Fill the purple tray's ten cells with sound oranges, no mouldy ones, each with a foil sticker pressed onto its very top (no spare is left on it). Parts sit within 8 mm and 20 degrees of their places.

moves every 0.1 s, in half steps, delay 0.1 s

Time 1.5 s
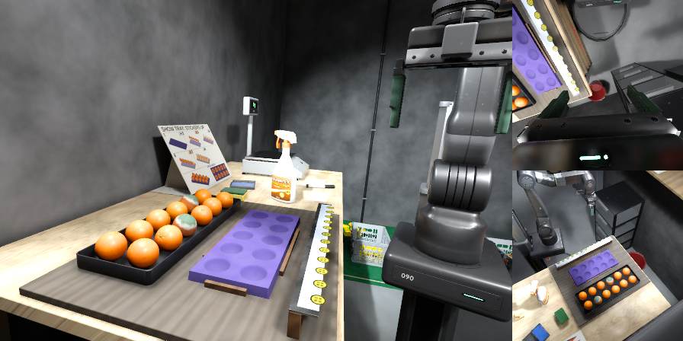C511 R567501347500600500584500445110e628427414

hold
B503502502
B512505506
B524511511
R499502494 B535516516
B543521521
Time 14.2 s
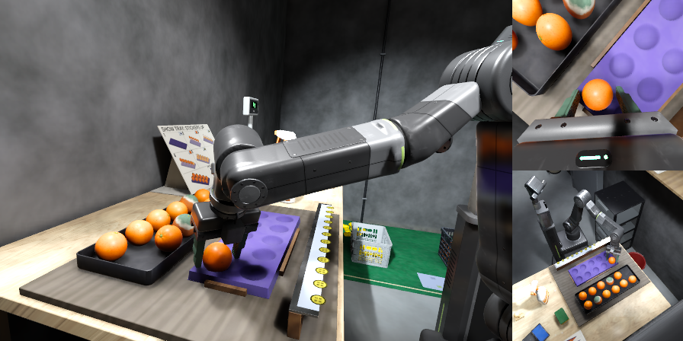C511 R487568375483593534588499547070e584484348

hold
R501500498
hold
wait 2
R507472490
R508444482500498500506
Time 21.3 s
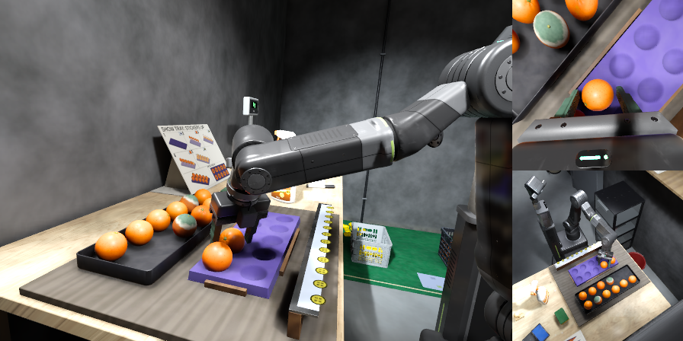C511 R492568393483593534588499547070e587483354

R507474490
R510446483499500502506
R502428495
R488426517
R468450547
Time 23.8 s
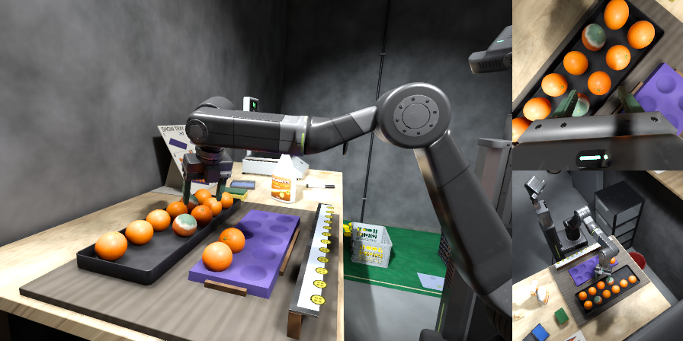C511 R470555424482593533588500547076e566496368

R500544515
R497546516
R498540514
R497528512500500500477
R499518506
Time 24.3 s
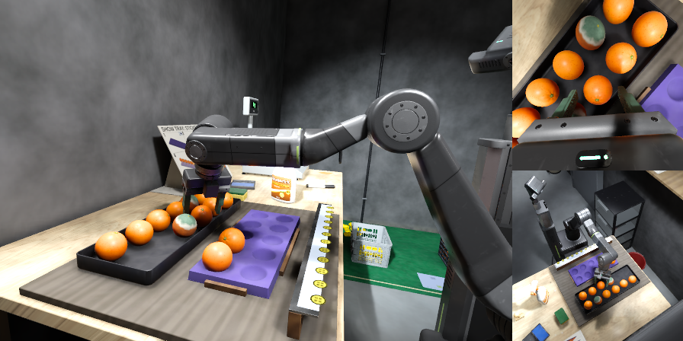C511 R469565427483593533589500546076e563498370

R499512502
hold
hold
hold
hold
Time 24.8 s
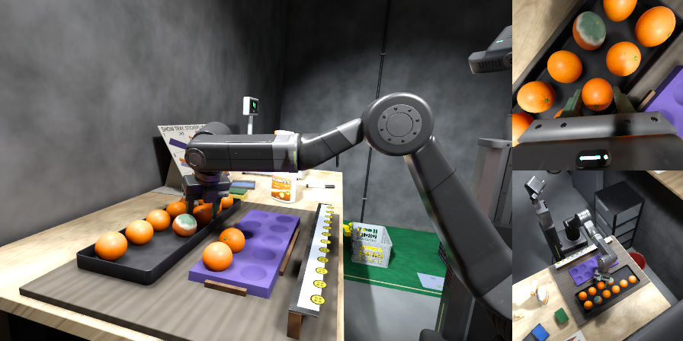C511 R469569428483593533589500546056e562499370

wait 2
R503470499
R503442499
R509420495
R519416487
R545436470
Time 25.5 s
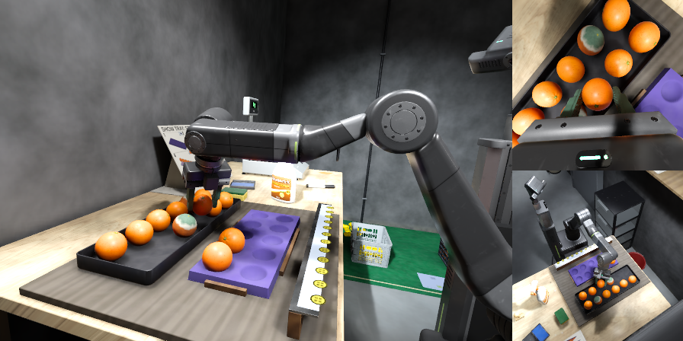C511 R470558428483593533589500546056e563498370

R569464455
R581484447
R582496445
R580510446
R573520452
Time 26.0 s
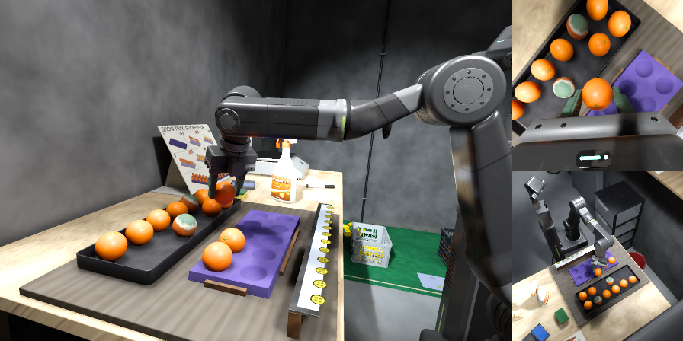C511 R487549417482593533589500546056e582485363

R550534468
R525540485
R507528494
hold
hold
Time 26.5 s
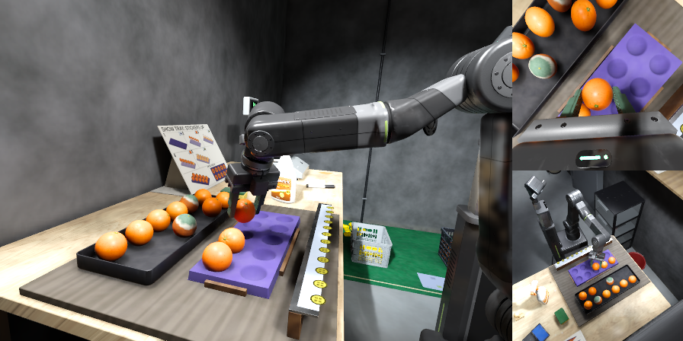C511 R498557410483593533589500546056e592481359

hold
R502516501
R504534502
R504542500
R503538499
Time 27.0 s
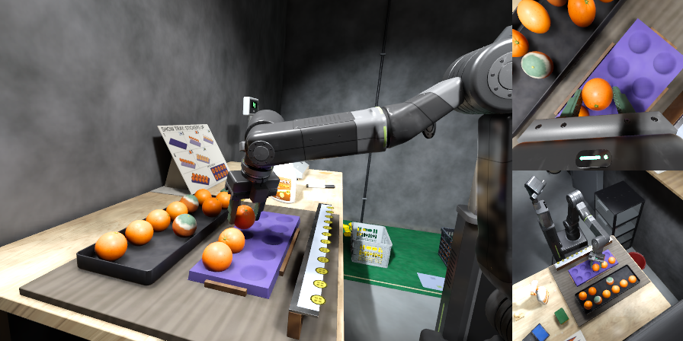C511 R498562410483593533589500546056e591481359

R501530498
R501520498500500500514
R503508499
hold
hold
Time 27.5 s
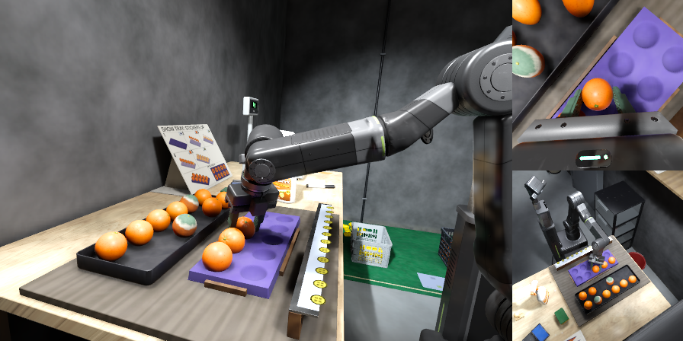C511 R498568410483593533589500546056e589482360

hold
hold
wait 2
R505474489
R507446484500500500506
R502428495504500502500
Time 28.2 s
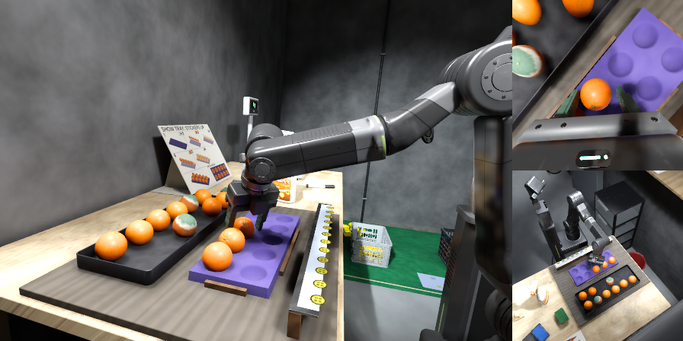C511 R498566409483593533589500546070e590482359

R489430515505500502500
R467452542507500503500
R451478568507498503500
R445494582509498504500
R446498583511500505500
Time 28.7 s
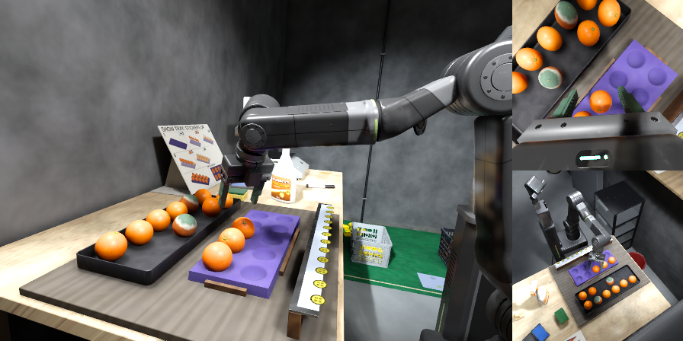C511 R492552417481591537588500547076e588483361

R447500581508500506500
R449504578506500505500
R461512561507500503500
R475518541505500502500
R487510518
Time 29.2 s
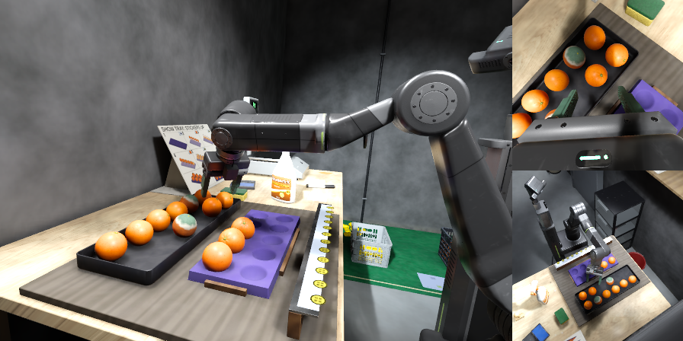C511 R478554438478587543588499547076e573492370

R498502505
hold
hold
R495522511
R487546523502500501500
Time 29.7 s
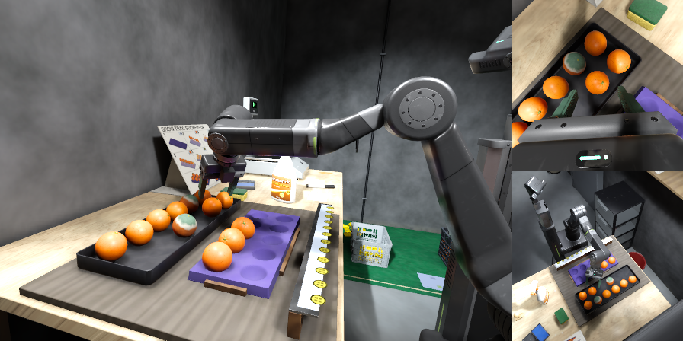C511 R477555441477587544588500547076e571493372

R485558528
R487552523500500500477
R493532515
R497514507
hold
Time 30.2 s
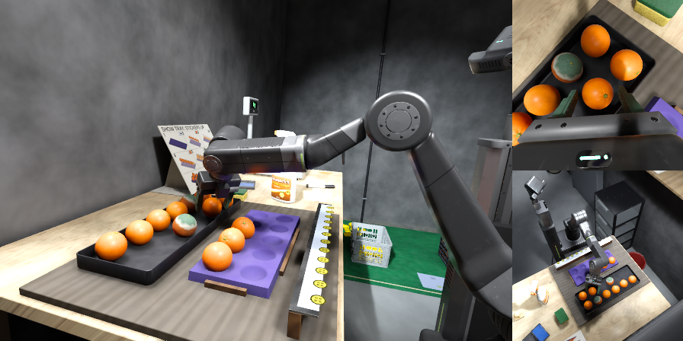C511 R473567447477587544588499547075e565498376

hold
hold
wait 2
R503472499
R503442497
R510416492502502501500
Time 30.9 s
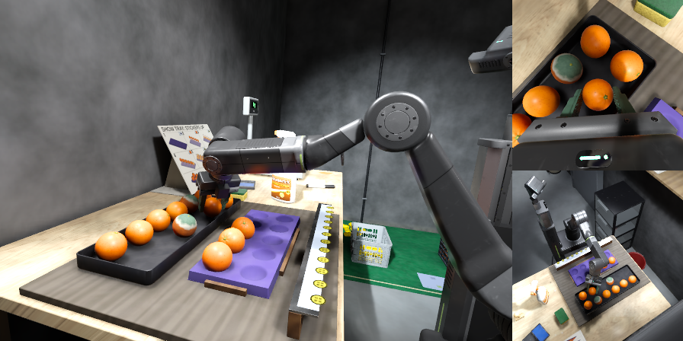C511 R473566447477587544588499547056e565498376

R523412484502504501500
R547434469500504500500
R572466454500506500500
R584486446500508500500
R585498444500506500500
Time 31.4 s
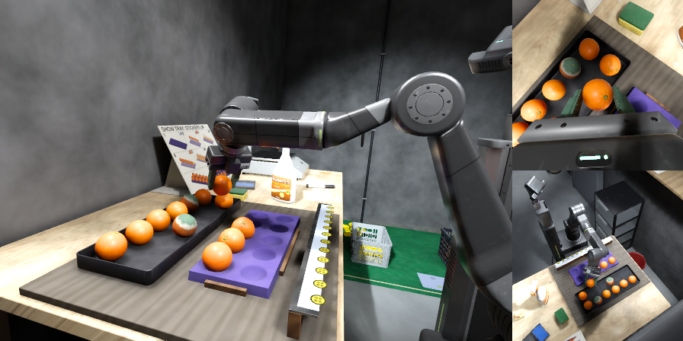C511 R483549441478586546590500544056e576490371

R582510445500506500500
R575520451
R551534466498504499500
R525542485
R507530494
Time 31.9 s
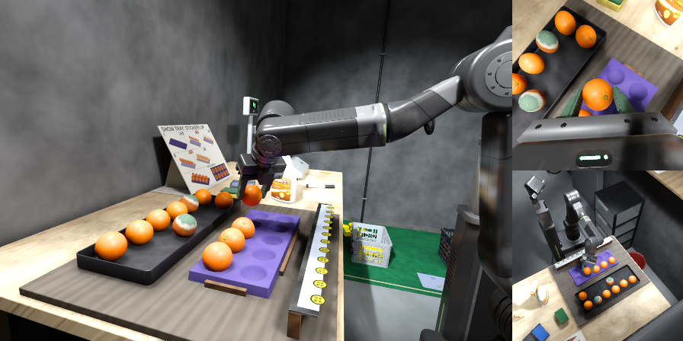C511 R502553428480586547592500539056e594480363

hold
hold
hold
R501516498
R501534498
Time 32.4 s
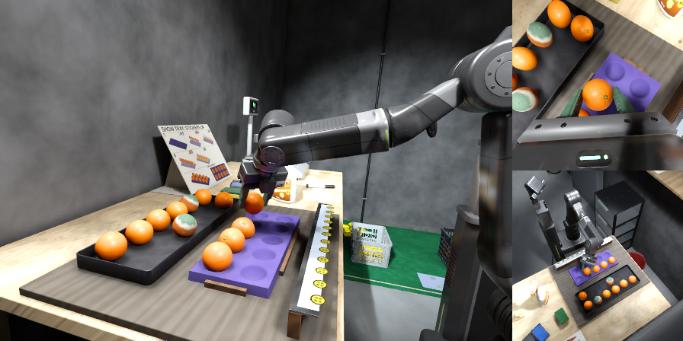C511 R503557428480586546592500539056e594480363

R501540498
R501534498
R503526499
R503516499500500500514
R501508498
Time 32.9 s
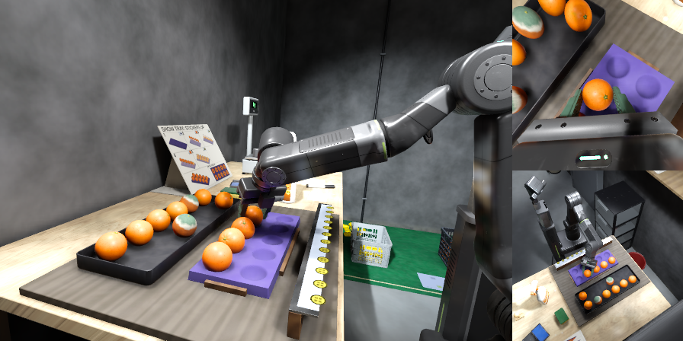C511 R503567428481586546592500539056e591481363

hold
hold
hold
hold
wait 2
R507474485
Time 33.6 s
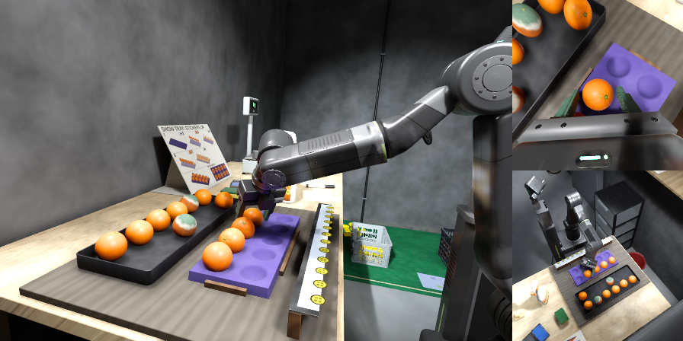C511 R503568428481586546592500539070e591482364

R511450476500500500506
R504432486500496500500
R488432508500492500500
R470454541500490500500
R457480570500490500500
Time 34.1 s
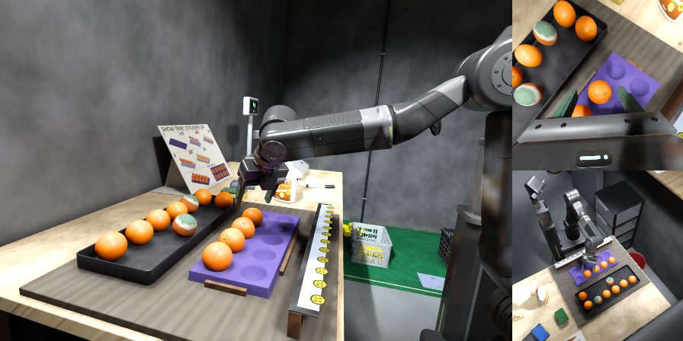C511 R502553427479586546591500542076e595480362

R450494585500488500500
R450496585502488501500
R453498584502490501500
R455502579500490500500
R465510563500492500500
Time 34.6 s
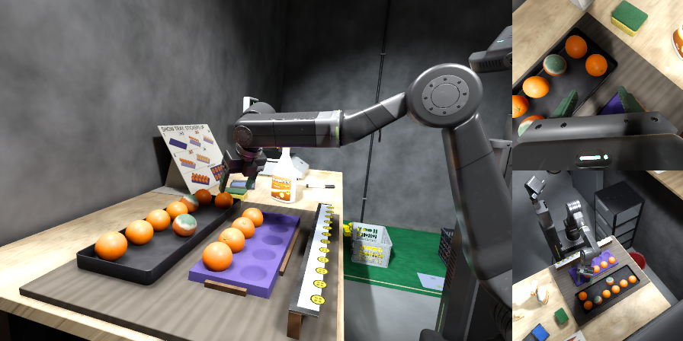C511 R488552450475587543586499551076e581487373

R476516542501496503500
R488510521501498503500
hold
hold
hold
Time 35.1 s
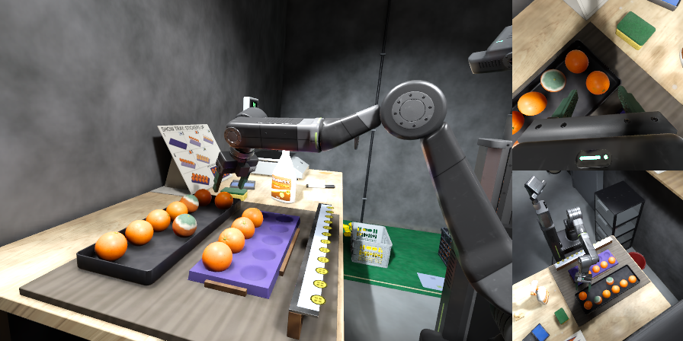C511 R484555458473587542584500554076e574493380

hold
hold
R494522508
R486546520
R483558527
R487550525502500501477
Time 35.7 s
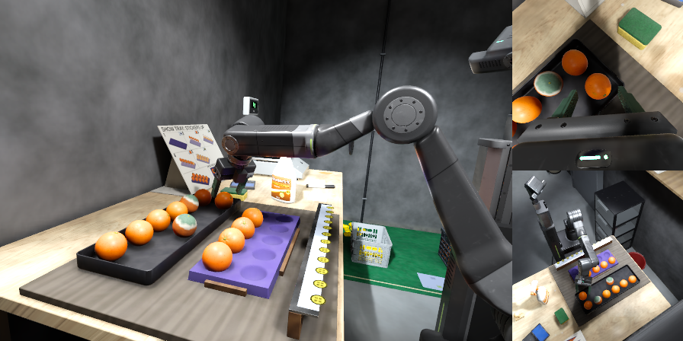C511 R482562461473587542584500554076e571495381

R492532514
R496512505
R500502500
hold
hold
hold
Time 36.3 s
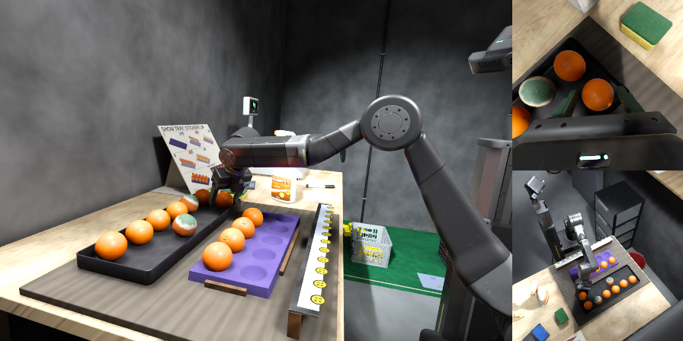C511 R480568465473586543584500554076e568499384

hold
hold
hold
hold
R501470498
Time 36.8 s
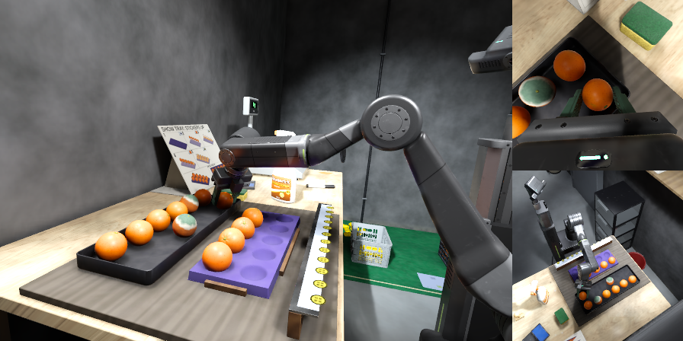C511 R480568465473586543584500554056e568499384

R502442496
R509420491500504500500
R520416485500508500500
R545434470500510500500
R567464454500512500500
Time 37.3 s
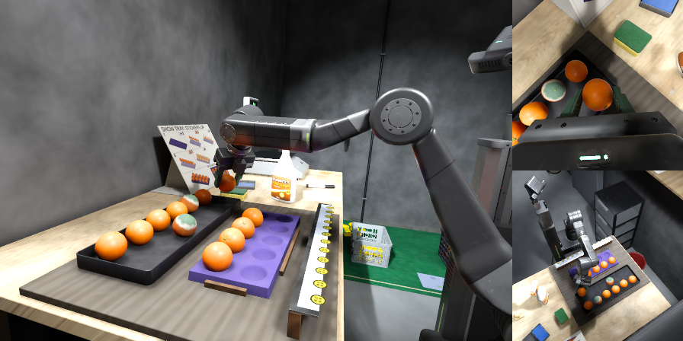C511 R483551462474586543586500551056e571496382

R580484444501512498500
R581496443500512500500
R578510445500512500500
R573522452500510500500
R548534467500508500500
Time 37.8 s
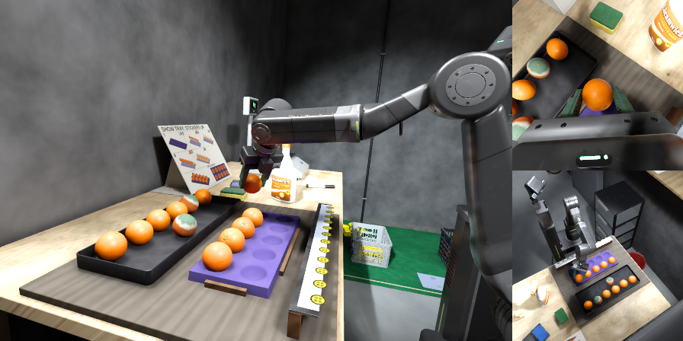C511 R504550448479586546591500541056e589483371

R523540484
R507528494
R503508497
hold
hold
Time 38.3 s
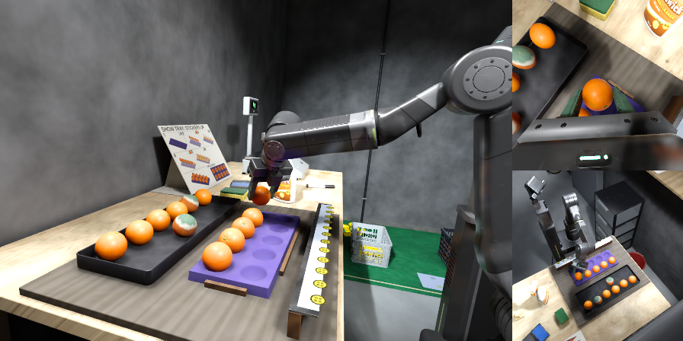C511 R509557445480586547592500539056e593481368

R501516498
R501534498
R501540498
R501538498
R501528498
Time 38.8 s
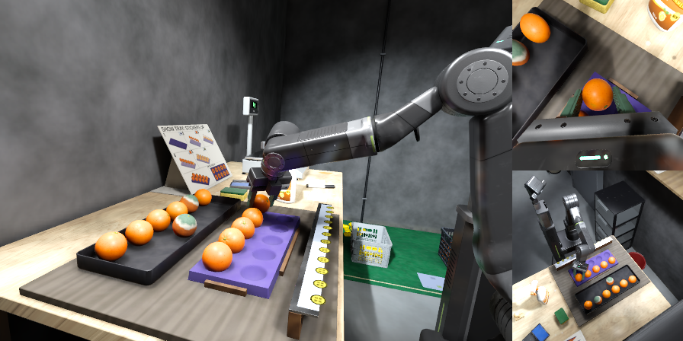C511 R508564445481586547592500539056e592482369

R502518496500500500514
hold
R501500498
hold
R501500498
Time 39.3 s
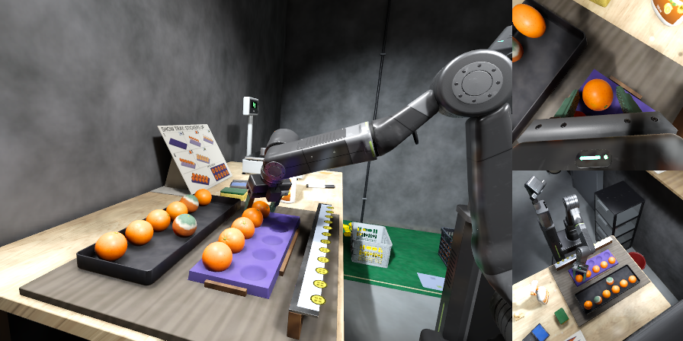C511 R508568445481586547592500539070e590483370

hold
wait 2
R507472484
R516446470
R531428461498502505500
R544428465493506510460
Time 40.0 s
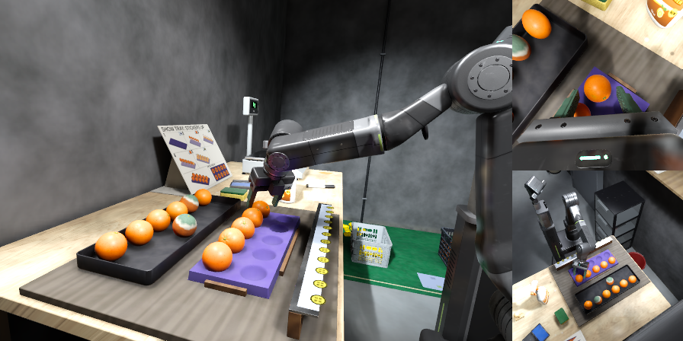C511 R511560441480586547592500539070e594481368

R562448480487510518460
R573476498483514523460
R574490507481514527461
R567494508481514527500
R562494509481514527500
